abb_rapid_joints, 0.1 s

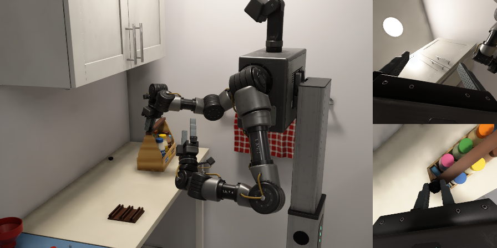R joints 52 -8 -36 60 68 -100 158, 695 -115 235, 33 -7 -94, -21 -98 0, 24. L joints -25 22 9 120 -31 64 111, 303 240 378, 26 -59 77, 56 -55 -62, 110. Torso joints 937. Base. Camera -344 1582 824, 42 -86 -28, -90 -44 -1
T_ROB_R: MoveAbsJ [52.1,-8.4,-35.9,59.9,68.0,-99.7,158.2], vmax, fine, tool0;
T_ROB_R: g_MoveTo 24.5;
T_ROB_L: MoveAbsJ [-25.2,21.8,9.0,120.2,-31.4,63.8,111.0], vmax, fine, tool0;
T_ROB_L: g_MoveTo 110.0;
Set_torso [936.7];
Set_base [0.0,0.0,0.0];

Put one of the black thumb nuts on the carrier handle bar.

T_ROB_R: MoveAbsJ [51.9,-8.5,-35.5,59.8,67.9,-99.4,158.1], vmax, fine, tool0;
T_ROB_R: g_MoveTo 0.0;
Set_base [-0.1,0.0,0.0];
